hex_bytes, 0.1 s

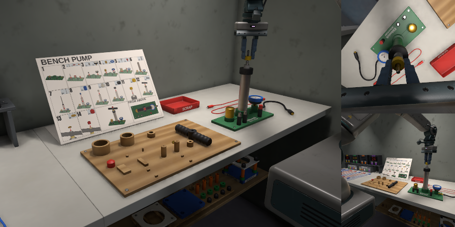R 292 139 1018, 0 100 0, -100 0 2, 24. Base. Camera 386, 0 34 94, 100 0 0

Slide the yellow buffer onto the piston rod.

7FB7FD837800800800D05800800800
